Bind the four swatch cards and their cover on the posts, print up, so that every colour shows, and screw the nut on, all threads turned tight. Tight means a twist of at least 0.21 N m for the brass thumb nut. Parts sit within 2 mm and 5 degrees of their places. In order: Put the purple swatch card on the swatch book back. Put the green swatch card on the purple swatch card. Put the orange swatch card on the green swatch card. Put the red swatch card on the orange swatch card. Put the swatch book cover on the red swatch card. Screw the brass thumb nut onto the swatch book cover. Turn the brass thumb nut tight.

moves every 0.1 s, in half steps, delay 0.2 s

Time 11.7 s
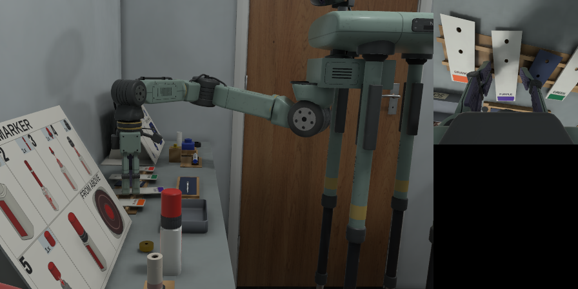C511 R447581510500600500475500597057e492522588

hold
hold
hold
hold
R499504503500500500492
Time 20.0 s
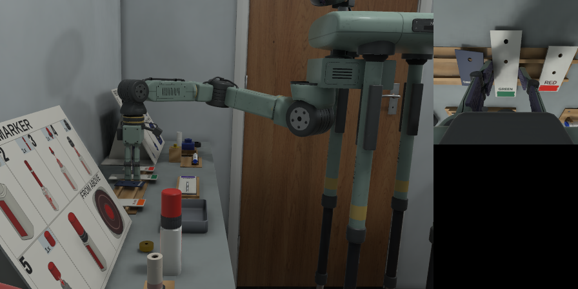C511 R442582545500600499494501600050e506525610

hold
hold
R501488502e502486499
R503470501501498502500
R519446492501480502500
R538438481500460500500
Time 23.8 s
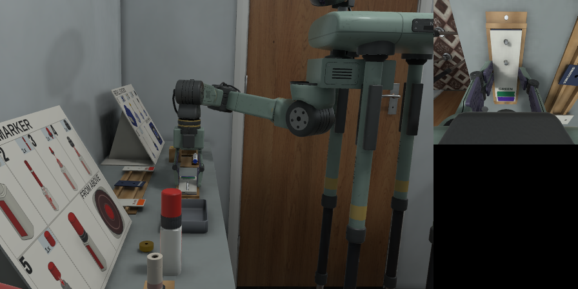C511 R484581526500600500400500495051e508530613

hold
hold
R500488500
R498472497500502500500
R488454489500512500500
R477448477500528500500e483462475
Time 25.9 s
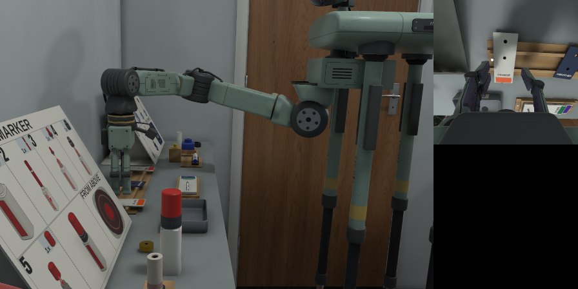C511 R446575488501600501492499600063e487517569

R499506503
hold
hold
hold
R497510499500500500496
R497522499
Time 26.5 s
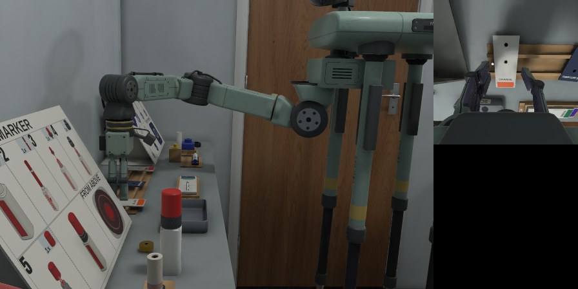C511 R446577488500600500494500600063e487519568

R497526499
R499520498
R499512498
R500508500498502501486
hold
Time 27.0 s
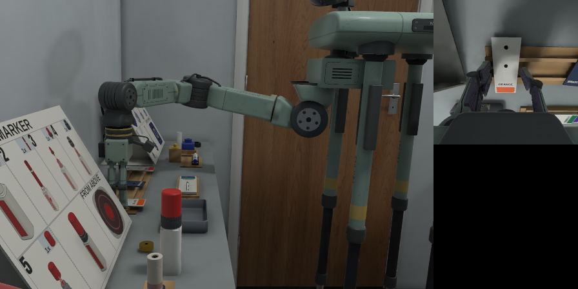C511 R445582488501600500494500600059e486522568

hold
R499502503503500501500
hold
R498502501502500499491
hold
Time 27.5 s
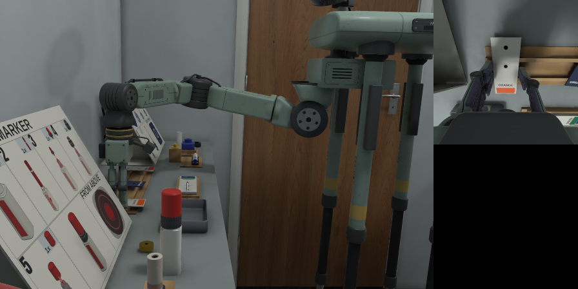C511 R445582488500600500495500600050e486522569

hold
R501488502e503486501
R502470503501496502500e505478504
R517446515500480500500e510470518
R536438531500460500500e515472540
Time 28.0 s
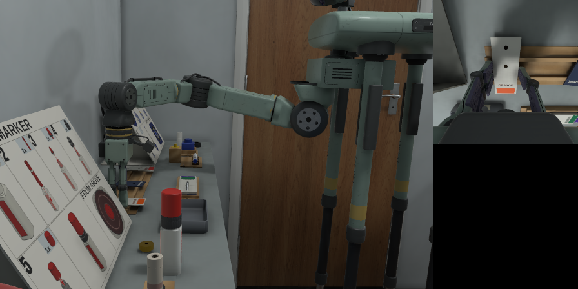C511 R445581488500600500495500600050e487521568

R554454550500440500500e521478563
R566482561502424499500e523498576
R571500565501416497500e526508581
R572502567501416497500e530512579
R574500566501416497500e533514577
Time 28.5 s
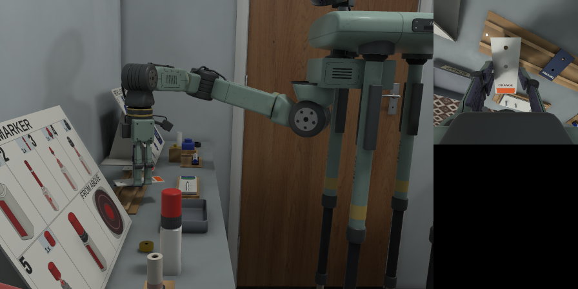C511 R457571499499600500449499586050e491516580

R575500567502414499500
R571500565502418499500
R567502563502422499500
R559504554501434497500e534522554
R544508540501448497500e528518541
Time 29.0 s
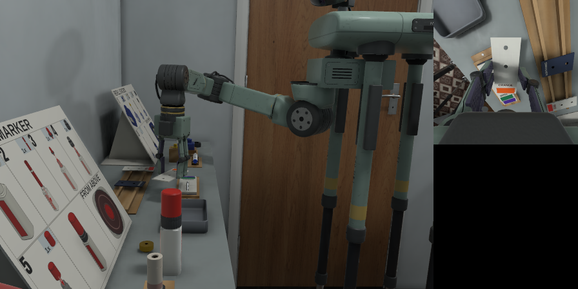C511 R476571516499600500404499529050e500520600

R530512526502464499500e518514526
R517514515502480499500
R506510505
hold
hold
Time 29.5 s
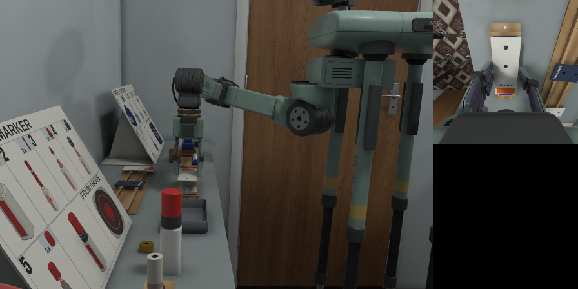C511 R484573524500600500400500495050e506525610

hold
R501502502
R499504503
R499506503
R500508500
R500516500
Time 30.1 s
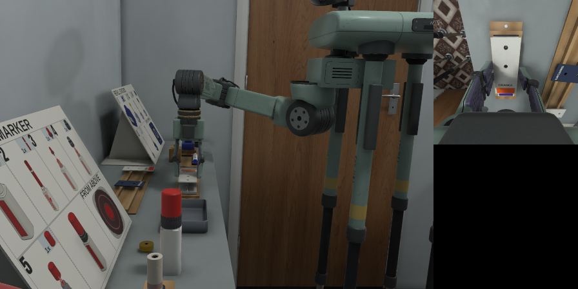C511 R484574524500600500400500495050e506525611

R500520500
R500522500
R500518500
R500514500
R500508500
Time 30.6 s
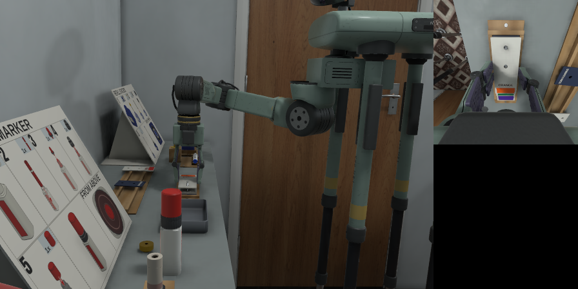C511 R484578524500600500400500495050e506528611

R500506500
R500504500500500500512
hold
hold
hold
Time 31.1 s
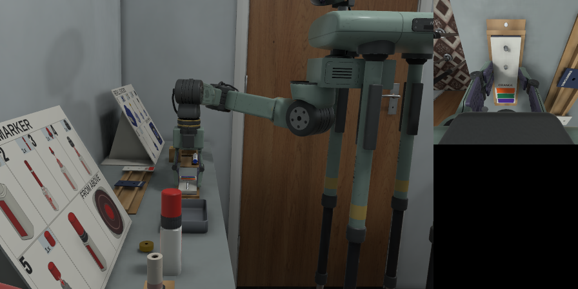C511 R484580524500600500400500495052e506529611

hold
hold
R500488500
R497474502500502500500
R486458515500514500500e510474508
R471452529500530500500e517470515
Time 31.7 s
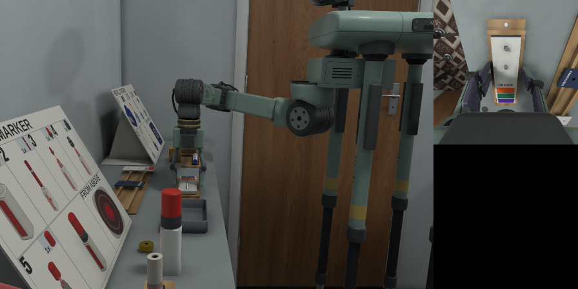C511 R484579524500600500400500495062e506529611

R453468552500550500500e528478527
R435486568500566500500e532486529
R426500577500574500500e532492529
R428500576500574500500e525496522
R425500578501576502500e522492519
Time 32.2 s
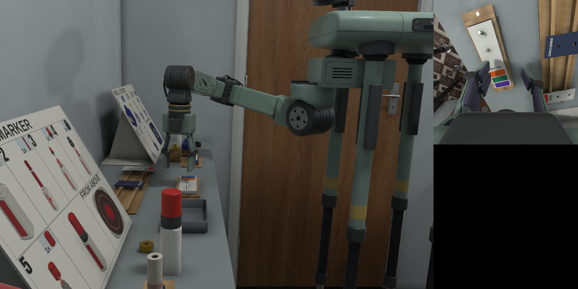C511 R475571534500600500404500528062e511523615

R426502577501576502500e519488514
R426500577501574502500
R428500576500574500500
R431502573500572500500
R439506566501564502500e498492497
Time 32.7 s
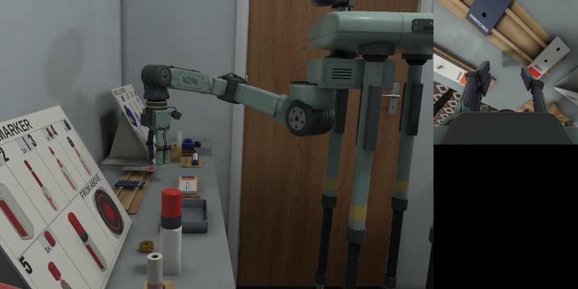C511 R456571553500600500442500582062e517522620

R450516554503552501500
R461526539501538502500
R479528519501520502500
R492522506501508502500
R500512500
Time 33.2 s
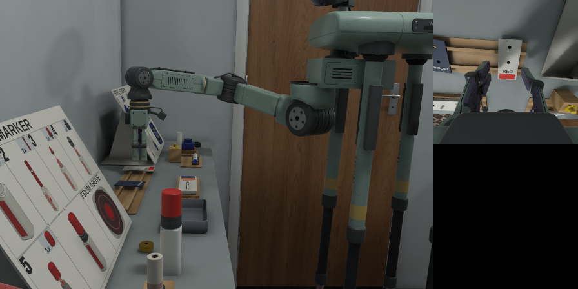C511 R442574569501600500491500600062e516522619

hold
hold
hold
R500512500500500500497
R500522500
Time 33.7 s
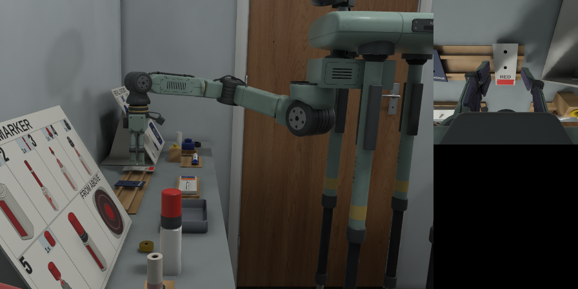C511 R441577570500600500495500600062e516524620

R500526500
R499520498
R501514497
R502508499500500500485
hold
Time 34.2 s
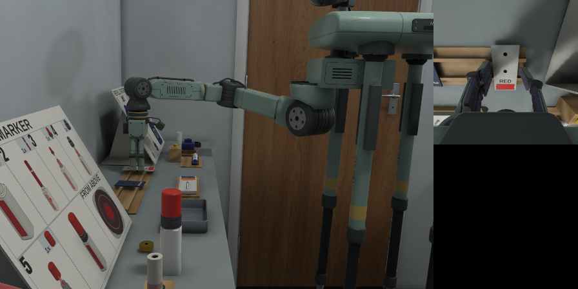C511 R441582570500600500495500600059e516526620

hold
hold
hold
R498502501500500500491
hold
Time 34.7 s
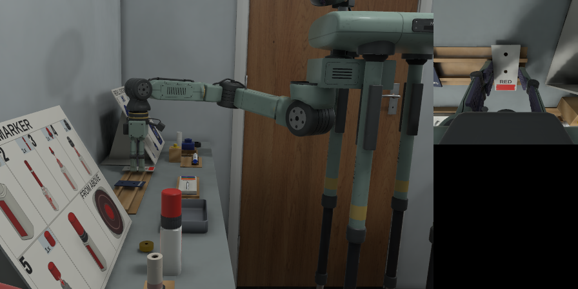C511 R441582570500600500495500600050e516527620

hold
hold
R500488500
R503470498500496500500e501478497
R520446479500480500500
R538438457500462500500
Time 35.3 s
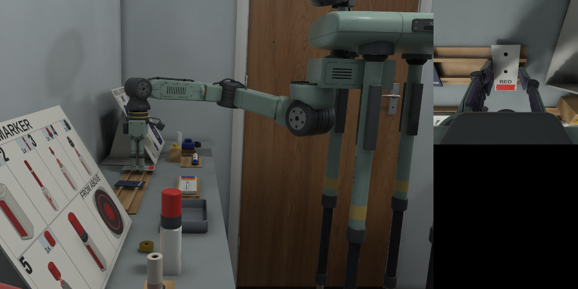C511 R441581570500600500495500600050e516526620

R559456433500440500500
R573484419500424500500e498496497
R581498409500416500500e494500495
R582500408501416497500e485506489
R584500406501414497500e479506483
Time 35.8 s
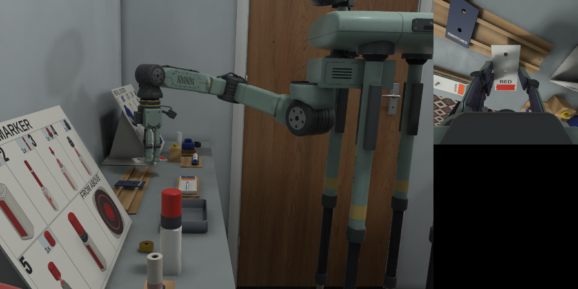C511 R454571555499600500450499587050e517521620

R583502409499416498500e474506476
R582500410499418498500
R575502415499422498500
R564504427499432498500
R552506441499446498500
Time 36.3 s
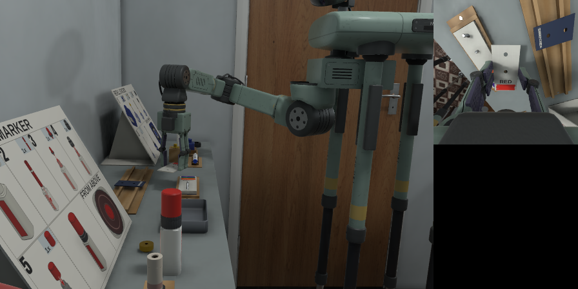C511 R475571532499600501405499530050e511522615

R533512463499466498500e482504481
R520514479499480498500e489506488
R507510493e497502495
Re499502498
hold
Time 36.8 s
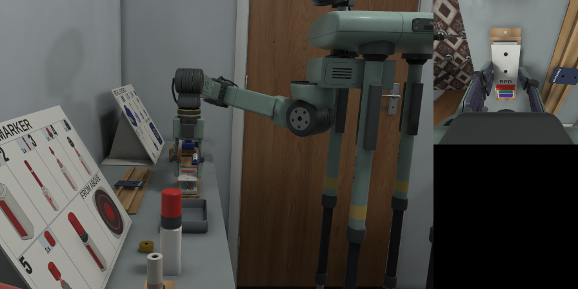C511 R485573521500600500400500495050e505524608

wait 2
R500502500
R500504500
R500506500
R500508500
R500514500
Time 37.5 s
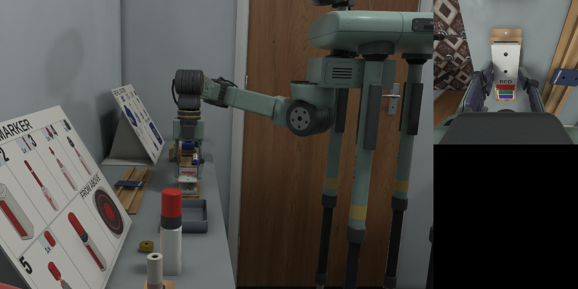C511 R485574521500600500400500495050e505525608

R500518500
R500518500
R500516500
R500512500
R500508500
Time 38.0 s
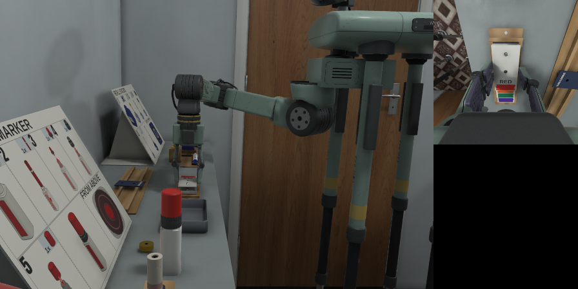C511 R485577521500600500400500495050e504527609

R500504500
R500504500500500500512
R500502500
hold
hold
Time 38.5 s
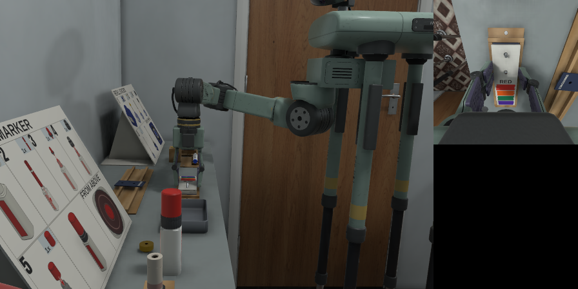C511 R485579521500600500400500495051e504528609

hold
hold
R500488500
R497472499500504500500
R485460503500518500500
R469460504500536500500e501468494
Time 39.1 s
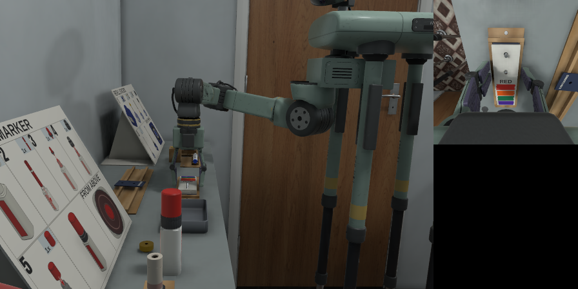C511 R485579521500600500400500495062e504528609

R450474508500556500500e500472493
R439490510500570500500e499476491
R431498513500578500500
R430500511500580500500
R432500510501578502500
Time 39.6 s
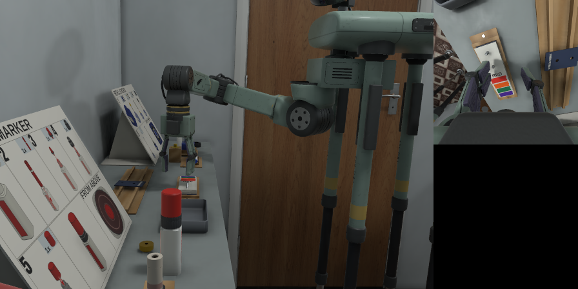C511 R475571522500600500405500531062e504522607

R433500512501576502500e492486484
R430500511501578502500e492480481
R433500512500578500500e489486481
R436502510500574500500e489490481
R441504509499568503500
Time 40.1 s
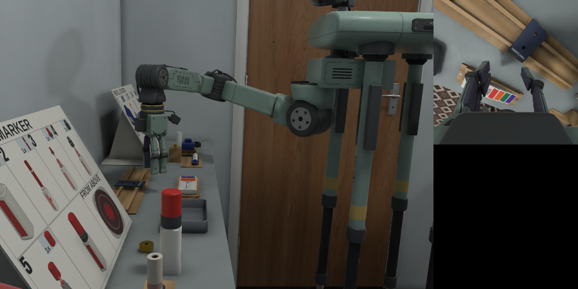C511 R457571525500600500448500586062e502518603

R450514508499558503500
R463526506501544502500
R481530504500524500500
R491524501
R498514501
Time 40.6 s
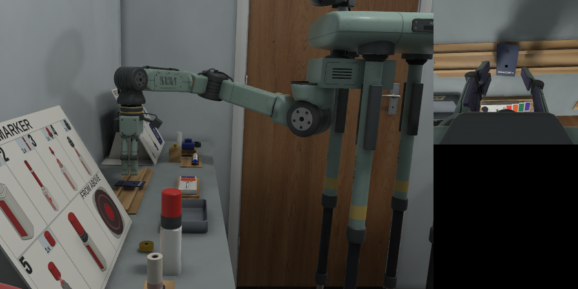C511 R444574528500600500502500600062e499518599

R500504500501500502500
hold
hold
hold
R500512500500500500497
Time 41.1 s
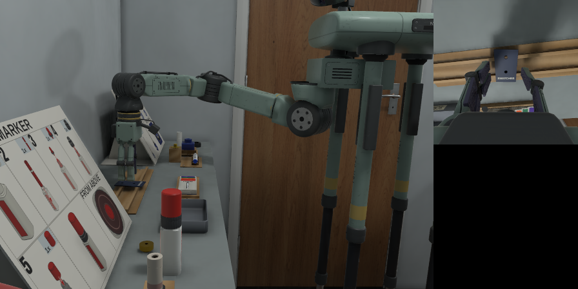C511 R442577528500600500506500600062e499520598

R501522502e499508503
R501528502e501510504
R501520502e503504505
R500514500
R500506500500500500485
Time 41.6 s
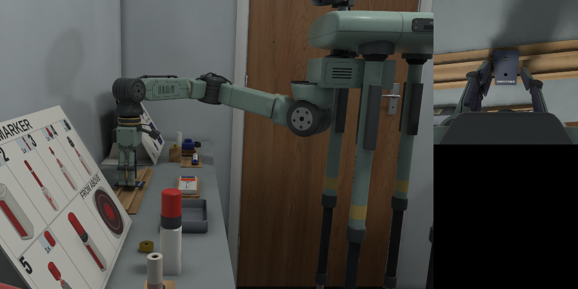C511 R443581528500600500506500600059e499521599

hold
hold
hold
hold
R498502501500500500491
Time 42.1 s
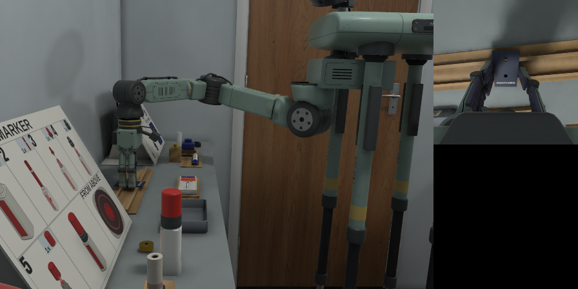C511 R443582528500600500506500600050e499521599

hold
hold
hold
R501490502
R503474501500498500500
R512450497500486500500
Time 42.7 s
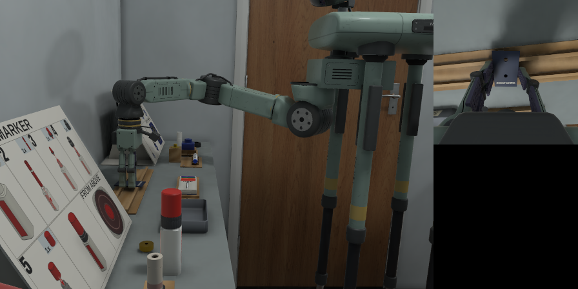C511 R443582528500600500506500600050e499522599

R527438494500468500500
R546454490500448500500e512478511
R560478485502432499500e513488515
R566498484502424499500e508506516
R566502484501422497500e507510514
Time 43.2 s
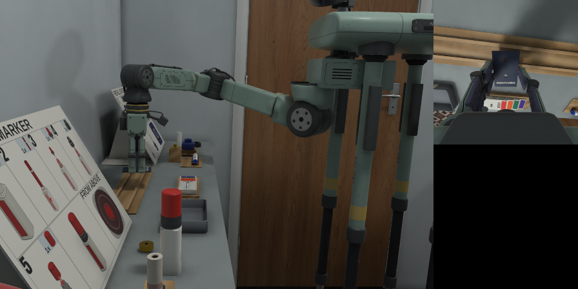C511 R450571527499600500478500598050e501517601

R569502484499422498500
R569500484499422498500
R568500485500422500500
R566500484502422499500e501510504
R565500485502426499500e501508504
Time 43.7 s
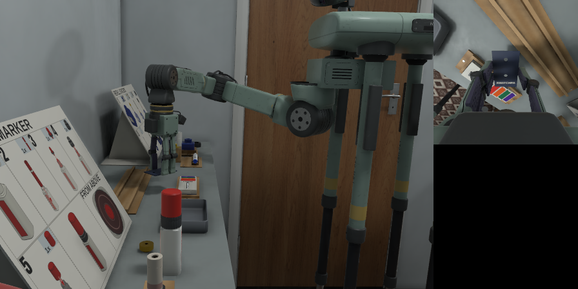C511 R467571522499600500421500561050e503519605

R559500487501432497500e499510503
R550504488499442498500e498514501
R539506490499456498500
R525510495500472500500
R513514498502484499500
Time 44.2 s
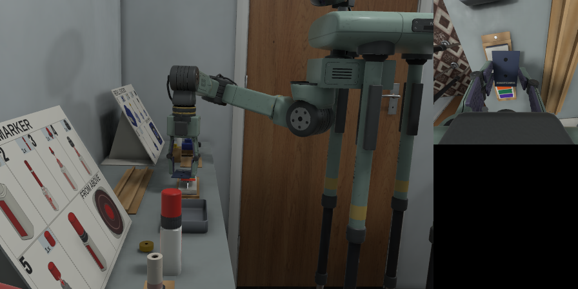C511 R482571519499600500400499505050e503522606

R504512499
R502504499
hold
hold
hold
R498502501
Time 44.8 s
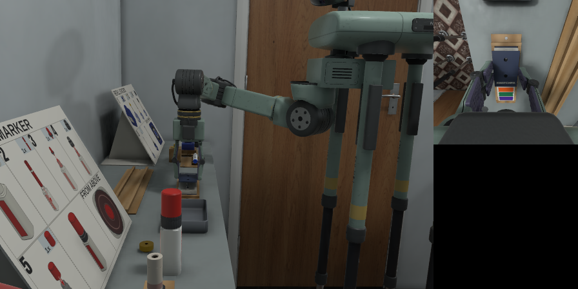C511 R485573518500600501400500495050e503524606

R498504501
R500506500
R500508500
R500512500
R500514500
R500516500
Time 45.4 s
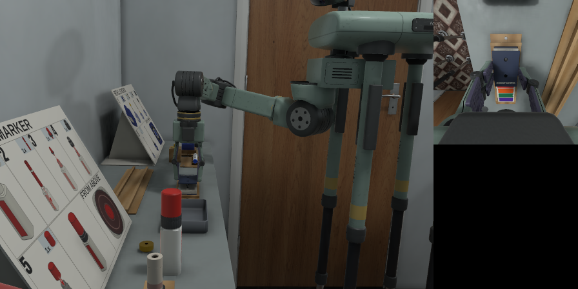C511 R485575518500600500400500495050e503525606

R500514500
R500510500
R500506500
R500504500
R500504500498500501512
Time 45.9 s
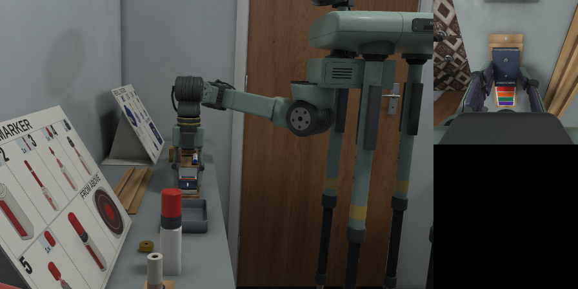C511 R485578518500600501400500495050e503527606

hold
hold
hold
hold
hold
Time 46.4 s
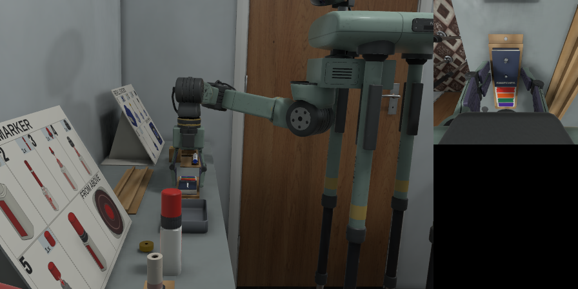C511 R485579518500600500400500495062e503528607

R500484500
R499470496500496500500
R496458466500482500500e480474467
R490460432502464499484e458474432
R483472393502446499500e441482400
R479490374500434500500e438498378
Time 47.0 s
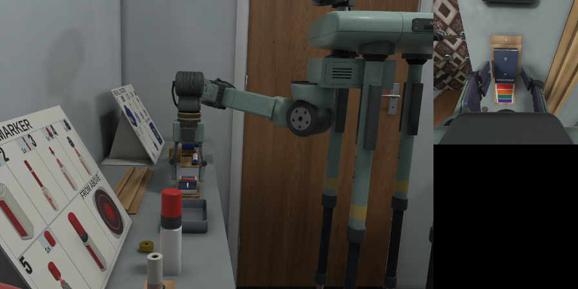C511 R484574516499600500400499490062e501525604

R479500367500430500500e445504370
R480502364498428501500e457504370
R480502364498426501500e469504369
R479502362498426501500e479504362
R478500365498428501500e490504364
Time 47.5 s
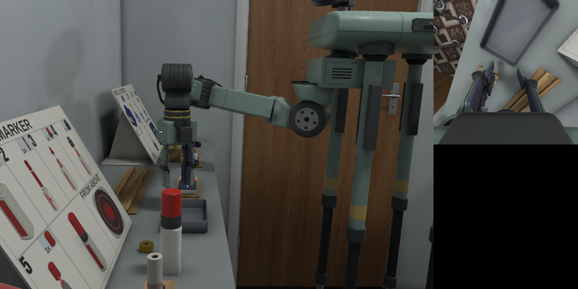C511 R479570482501600500426501433046e486523566

R477502363497428502500e500504369
R479504369497430502500e511500371
R480506375498434501500
R483512398498446501500
R485520421497458502500
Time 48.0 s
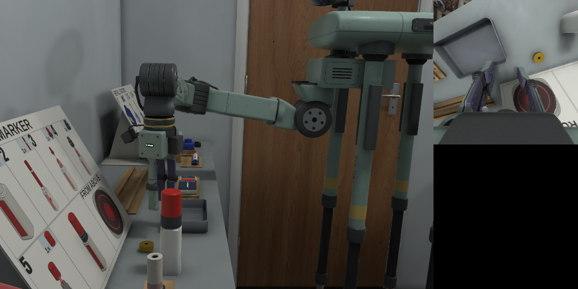C511 R474570450501600501475501403046e486524538

R488524455498474504500
R495524482
R498516497
R498508501498500501500
hold
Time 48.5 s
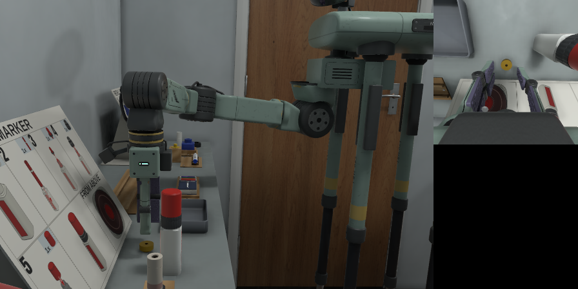C511 R471574433500600501507501400046e490527519

hold
hold
R499510498500500500492
R499522498
R499532498e498510501
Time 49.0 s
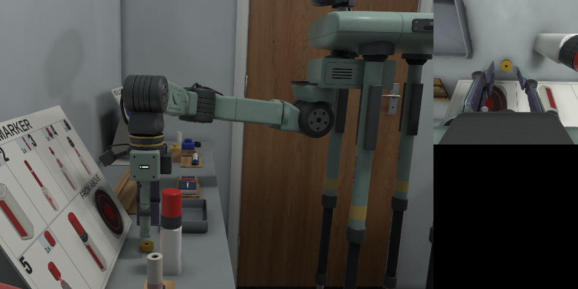C511 R471575433500600500507500400046e490527520

R499532498
R499528498
R500522500
R500514500
R500506500500500500476
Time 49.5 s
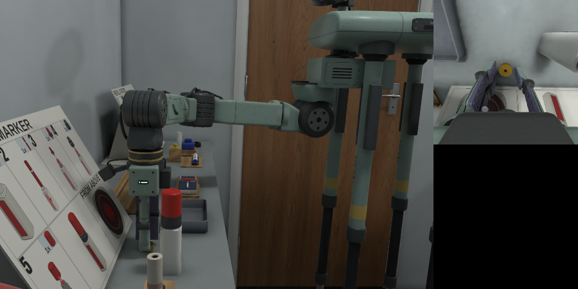C511 R471583432500600500507500400038e490530520

hold
hold
hold
R500500500
hold
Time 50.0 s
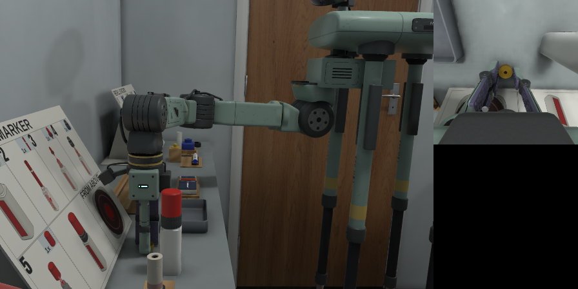C511 R471584432500600500507500400027e489531520

hold
hold
R500486500
R501466502
R503438515500494500500
R506422534500486500500e494458533
